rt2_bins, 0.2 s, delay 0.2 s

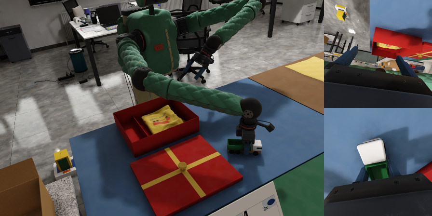R 1046 -274 16, 0 0 -100, 64 -76 0, 46. L 575 -140 188, -16 -72 -67, 97 -22 0, 110. Camera 1488 -993 761, -70 48 -53, 62 78 -10

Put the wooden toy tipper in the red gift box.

0 128 128 129 128 128 128 172 128 128 128 128 128 128 0
